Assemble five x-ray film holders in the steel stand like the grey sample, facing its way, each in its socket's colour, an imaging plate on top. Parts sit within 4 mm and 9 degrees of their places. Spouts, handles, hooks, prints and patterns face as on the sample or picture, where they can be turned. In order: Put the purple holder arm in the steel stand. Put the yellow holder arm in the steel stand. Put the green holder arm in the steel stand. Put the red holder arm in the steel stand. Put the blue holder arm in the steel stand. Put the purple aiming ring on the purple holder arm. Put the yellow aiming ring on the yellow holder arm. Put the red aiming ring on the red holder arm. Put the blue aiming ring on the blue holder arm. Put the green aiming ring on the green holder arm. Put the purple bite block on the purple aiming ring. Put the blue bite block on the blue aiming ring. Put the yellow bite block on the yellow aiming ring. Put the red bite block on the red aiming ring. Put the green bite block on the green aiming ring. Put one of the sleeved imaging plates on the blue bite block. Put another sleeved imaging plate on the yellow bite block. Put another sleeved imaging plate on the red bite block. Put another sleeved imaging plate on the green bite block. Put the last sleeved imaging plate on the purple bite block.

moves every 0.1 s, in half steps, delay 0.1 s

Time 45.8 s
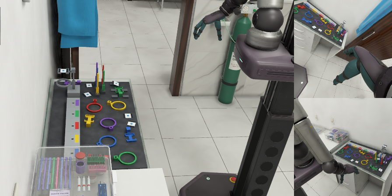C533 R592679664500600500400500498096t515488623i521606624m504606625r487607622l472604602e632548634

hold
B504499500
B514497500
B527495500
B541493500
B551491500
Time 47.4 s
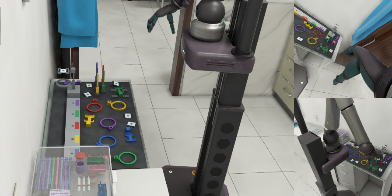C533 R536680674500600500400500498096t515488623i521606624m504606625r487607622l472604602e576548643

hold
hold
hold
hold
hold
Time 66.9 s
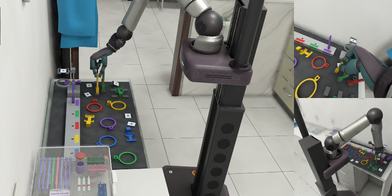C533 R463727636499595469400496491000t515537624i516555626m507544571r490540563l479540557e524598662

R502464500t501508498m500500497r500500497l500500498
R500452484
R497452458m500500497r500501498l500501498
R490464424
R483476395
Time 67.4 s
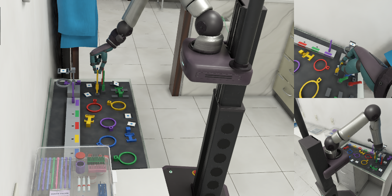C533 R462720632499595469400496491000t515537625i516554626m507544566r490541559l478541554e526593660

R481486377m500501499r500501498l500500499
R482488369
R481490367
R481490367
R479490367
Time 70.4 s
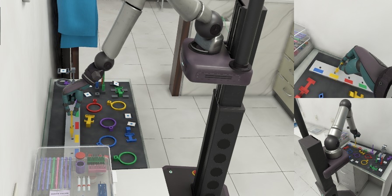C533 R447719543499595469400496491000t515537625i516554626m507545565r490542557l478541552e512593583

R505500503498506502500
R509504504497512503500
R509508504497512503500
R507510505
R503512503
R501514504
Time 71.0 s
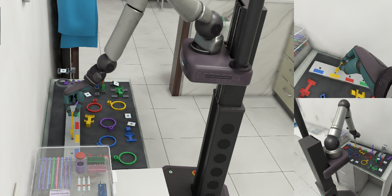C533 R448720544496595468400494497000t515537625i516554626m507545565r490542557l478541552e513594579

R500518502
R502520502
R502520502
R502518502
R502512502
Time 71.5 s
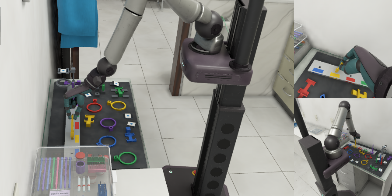C533 R448724544496595468400494497000t515537625i516554626m507545565r490542557l478541552e511597579

hold
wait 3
Rt501505499i501496499
Rt500499500i500499500
Rt500498500i500502500
Rt500496500i500504500
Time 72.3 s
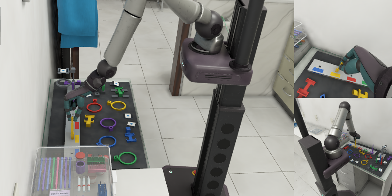C533 R448725544496595468400494497000t515536625i516555626m507545565r490542557l478541552e510598578

R500498502t500490499i499512499m500500502r500500502l500500502
Rt500487499i499515499m500498504r500498503l500500503
Rt500491499i499511499m500499503r500499506l500500503
Rt500496500i499505500m500498504l500500503
Rm499500506r500500504l501498503
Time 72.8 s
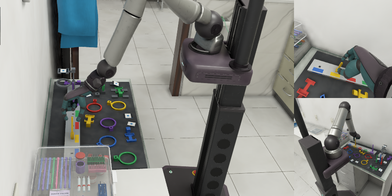C533 R448726544496595468400494497018t515523624i515570625m507544568r490540562l478541555e510598578

Ri500499500l501498503
Rt500501500i500499500m500500502r500500502
Rm500501501l500500502
hold
hold
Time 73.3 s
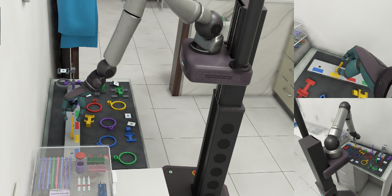C533 R448725544496595468400494497018t515524624i515570625m506543573r490540566l478539559e510598578

Rm500500501
hold
hold
hold
hold
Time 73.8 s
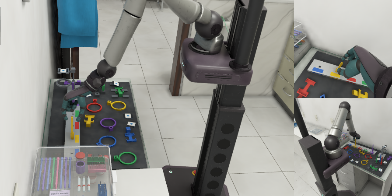C533 R448725544496595468400494497018t515524624i515570625m506543574r490540566l478539560e510598578

hold
hold
hold
R503494503
R503476503
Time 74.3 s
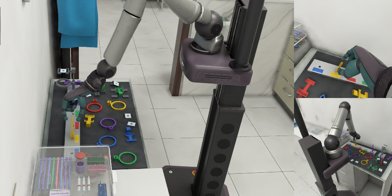C533 R448725544496595468400494497018t515524624i515570625m506543574r490540566l478539560e510598578

R504458509
R509454533
R516464562500498500500e505462552
R523476595
R525484615
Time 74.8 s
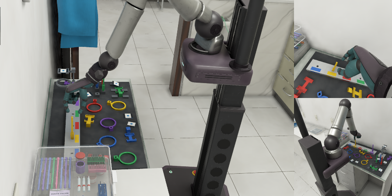C533 R449719550495595468400494497018t515524624i515570625m506543574r490540566l478539560e512593583

R529490625500498500500
R530492629
R530492627500498498500
R530492629500498498500
R530492629
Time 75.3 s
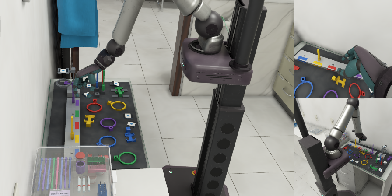C533 R455717576496595468400495496018t515524624i515570625m506543574r490540566l478539560e511587604

R530492629500498500500e518490611
R530492629500498500500e524492609
R530492627500496500500e532494608
R530494629e538496608
R530492629e545498605
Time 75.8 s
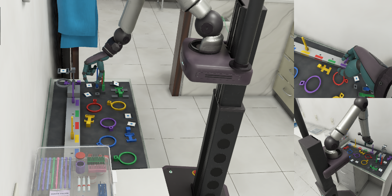C533 R461715603497595468400495494018t515524624i515570625m506543574r490540566l478539560e515585628

R530492629502498498500
R530492627
R530492627
R529494623500498500500
R526500609
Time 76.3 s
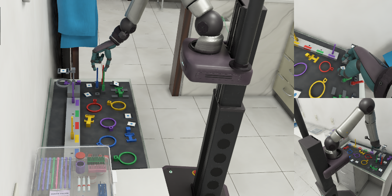C533 R467714631498595469400496493018t515524624i515570625m506543574r490540566l478539560e525585648

R523510585
R515524552500498500500
R507536525
R504530507
hold
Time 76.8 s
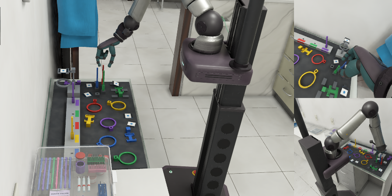C533 R470718645498595469400496492018t515524624i515570625m506543574r490540566l478539560e528588657

hold
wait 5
R502498498
R501500496
hold
hold
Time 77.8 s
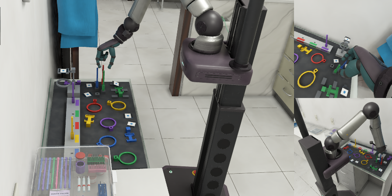C533 R470719645498595469400496492018t515524624i515570625m506543574r490540566l478539560e528590658

hold
R501510496500498500500t500504500i500495500
R499520494
R499532494502498498500t500504500i500494500
R499534496t500504500i500494500
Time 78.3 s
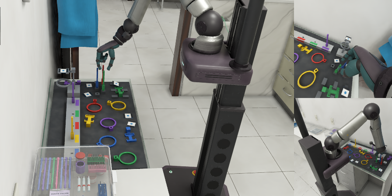C533 R470721644499595469400496491013t515527624i515566626m506543574r490540566l478539560e527591658

R502530498i500494500
R502520500t500504500i501494500
R502510500t500504500i501494500
Rt500504500i501494500
Rt500504500i501494500
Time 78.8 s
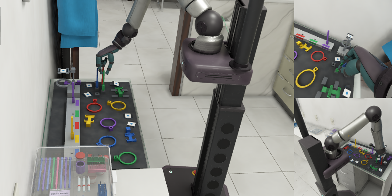C533 R469727644500595469400497491003t515533624i516557626m506543574r490540566l478539560e524596660

Rt500504500i501494499
Rt500502500i500496499
Rt500504499i500495498m500500499l501500499
R502500500t501508497i501492497m500500497r500500497l501500497
hold
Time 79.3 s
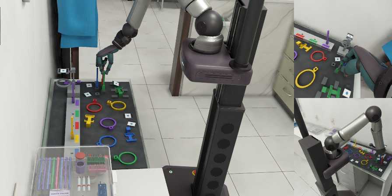C533 R469727644500595469400497491000t515535625i516553626m506543574r490540566l479539559e524596660

R502486500t501508498m500500497r500500497l501500497
R502464500i501492498m500500497r500500497l500500498
R494448483m500500497l500500498
R480450455m500500497r500500497l500500498
R465462424
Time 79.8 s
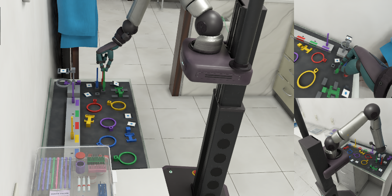C533 R469721643500595469400497491000t515535625i516553626m506544569r490540561l479539555e525592658

R451474398m500500497r500501498l500501498
R443482381
R440484374
R442484374m500501499r499501499l500501499
R442484374
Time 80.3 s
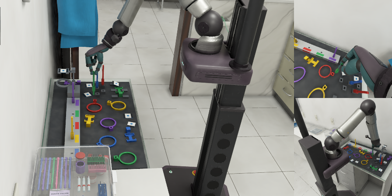C533 R457716620500595469400497491000t515535625i516552626m506544565r490541558l479540553e521588647

R440484376
R440484374
R443488381
R453494396
R465510426
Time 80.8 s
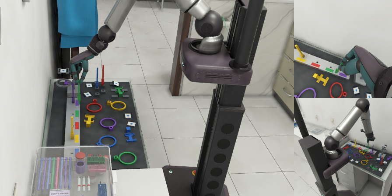C533 R445714594500595469400497491000t515535625i516552626m506545565r490542558l478541552e513588629

R481528459
R492534483
hold
hold
R502500502
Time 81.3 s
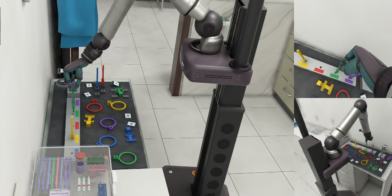C533 R441718586500595469400497491000t515535625i516552626m506545565r490542558l478541552e507593620

hold
hold
hold
hold
hold
hold
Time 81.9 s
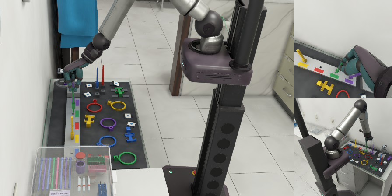C533 R441718586500595469400497491000t515535625i516552626m506545565r490542558l478541552e507593620

R503498503
hold
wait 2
R502502500498506500500
R502506502496510501500
R502508502
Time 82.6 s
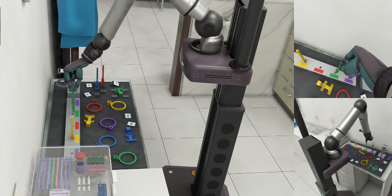C533 R441719587499595469400497492000t515535625i516552626m506545565r490542558l478541552e507593620

R500510502
R500512502
R500514502
R502518502
R502520502
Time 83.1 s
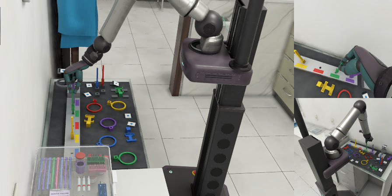C533 R441721587498595468400496495000t515535625i516552626m506545565r490542558l478541552e506594617

R502520502
R502518500
hold
R502506502
hold
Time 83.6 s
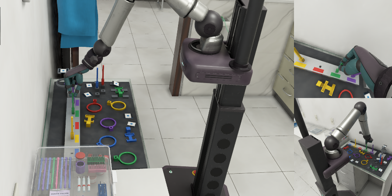C533 R441725587498595468400497495000t515535625i516552626m506545565r490542558l478541552e504598616

R502500502
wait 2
Rt501504499i501497499
R502498502t499500500i500501500
Rt500498500i500502500
Rt500496500i499505501
Rt500491499i498516500m500499502r500500502l500500502
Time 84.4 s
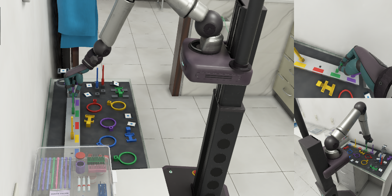C533 R441725587498595468400496495001t515533625i517552626m506545565r490542558l478541552e504598616

Rt500485499i498519498m500499505r500499504l500500503
Rt500492499i499517498m500500504l500500503
Rt500499500i499507500m500500502r500500504l501498503
Ri500501501m500500502r500501503l501498503
Rm500500502r500500502l501499503
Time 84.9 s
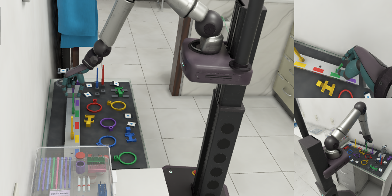C533 R441725587498595468400497495022t515521624i515572625m506544569r490541562l478540556e504598616

Rm500500502r500500502
Rt500501500m500500502l500500502
Rm500500502
Rm500500502r500499501
Rm500500502
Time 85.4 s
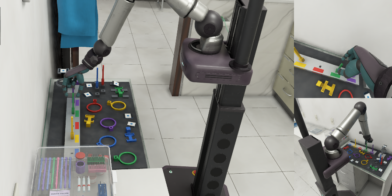C533 R441725587498595468400496495019t515523624i515571626m506543572r490541565l478539560e504598616

hold
hold
hold
hold
hold
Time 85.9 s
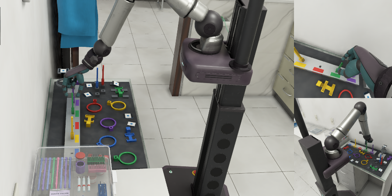C533 R441725587498595468400496495018t515524624i515570626m506543574r490540566l478539560e504598616

hold
hold
R502476502
R504456509
R514450536
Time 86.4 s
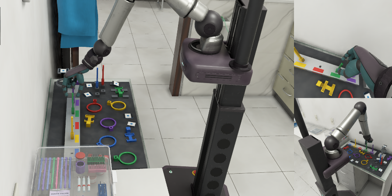C533 R441725587498595468400497495018t515524624i515570626m506543574r490540566l478539560e504597616

R529462569e530468563
R541476602e533476585
R546484619500498500500e538484600
R550488628e544488609
R551488630500498500500e550492608
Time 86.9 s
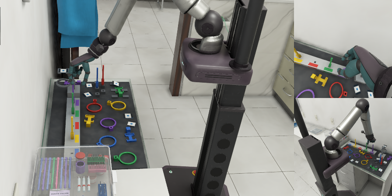C533 R446717601498595468400496495018t515524624i515570626m506543574r490540566l478539560e511590629

R551490630500498500500e553494601
R551490630e554494587
R550490628500498500500
R552490628
R552490628502496500500
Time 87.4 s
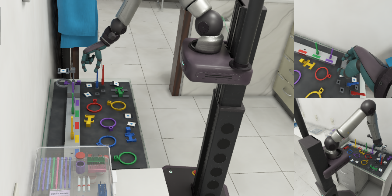C533 R456715629498595468400496494018t515524624i515570626m506543574r490540566l478539560e522588649

R552492626
R545496613
R537506592
R525522560
R515534530
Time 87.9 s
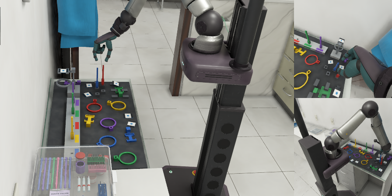C533 R466714654499595469400496492018t515524624i515570626m506543574r490540566l478539560e528588657

R506530511
hold
hold
hold
R502498498
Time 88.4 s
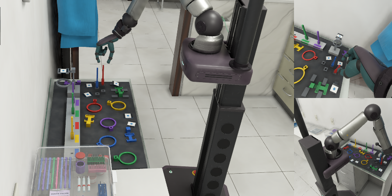C533 R468719658499595469400496492018t515524624i515570626m506543574r490540566l478539560e527592660

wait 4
R502500498
hold
hold
R501510496500498500500t500505500i500495500
R501520496500496500500
R499532496t500505500i500494500e494528520
R500534498t500504500i500494500e494530522
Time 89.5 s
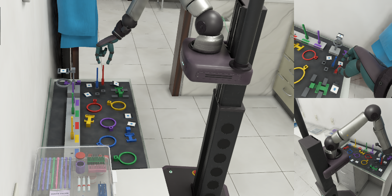C533 R467721658499595469400496491013t515527624i515567626m506543574r490540566l478539560e526594661

R502530500t500504500i500494500e496526519
R502520500t500504500i501494500e494518511
R502510500t500504500i501494500e497512507
R502504500t500504500i501494500e498506502
Rt500504500i501494500e500502500
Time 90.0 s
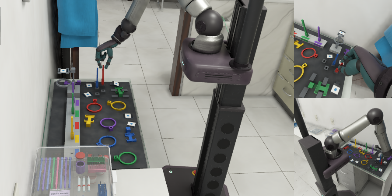C533 R467726658500595469401496490003t515533624i516558626m506543574r490540566l478539560e525598664

Rt500504500i501494499
Rt500501500i500497499
Rt500506498i500493497m500500499r500500498l501500498
Rt501508497i501493497m500500497r500500497
Rt501509497i502492497r500500497l501500497
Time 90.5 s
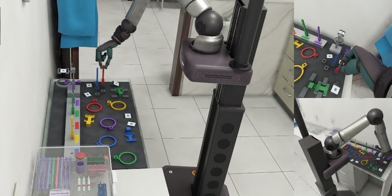C533 R467727658500595469401496490000t515535625i516554626m506543574r490540566l478539559e526599664

R502486498i501492498m500500497r500500497
R502464498m500500497r500500497l501500497
R502450481i501491497m500500497r500500497
R504452452
R504464417m500500497r500501498l500501498
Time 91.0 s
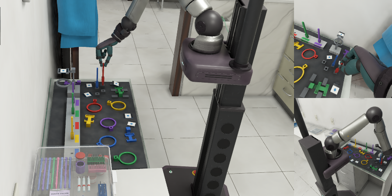C533 R467722657499595469401496491000t515536624i516553626m506543569r490540561l479539555e527595662

R504476387
R502484371
R503488362m500501498r500501499l500501499
R499490363
R494490362
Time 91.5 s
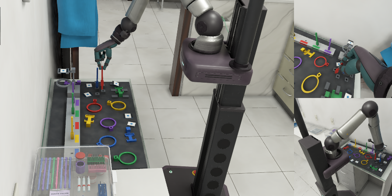C533 R467717635499595469401496491000t515536624i516553626m506544565r490541559l479541553e526588654

R485490364r500501499
R477490368
R468492370
R458490372
R450490374
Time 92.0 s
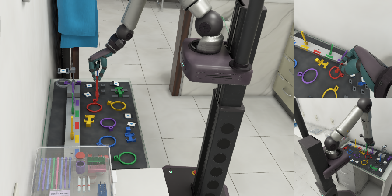C533 R463715606500595469401497490000t515536624i516553626m506545564r490542558l479541553e518585637

R446490375
R442490375
R442490375
R446494385
R454500400
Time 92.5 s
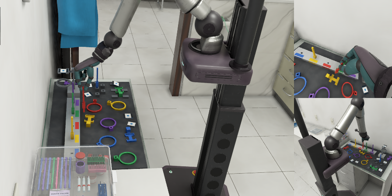C533 R451713579500595469401497490000t515536624i516553626m506545564r490542557l479541553e512586616

R466512428
R481528459
R492532483
R500524498
hold
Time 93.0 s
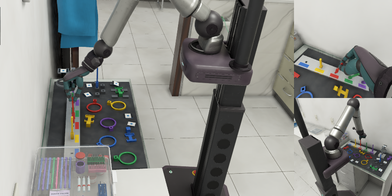C533 R444717564500595469401497490000t515536624i516553626m506545564r490542557l479541553e508591603

R502502502
hold
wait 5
R503496503
hold
hold
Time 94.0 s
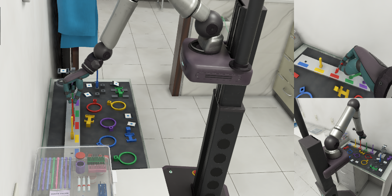C533 R444719564500595469401496490000t515536624i516553626m506545564r490542557l479541553e507592602

R501498504
hold
hold
hold
R503502503498502502500
R503504503499502504500
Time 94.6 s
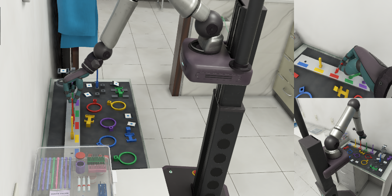C533 R444718565500595469401496490000t515536624i516553626m506545564r490542557l479541553e507592603

R503508503499502504500
R503510503
R503514503
R503514503
R502518502
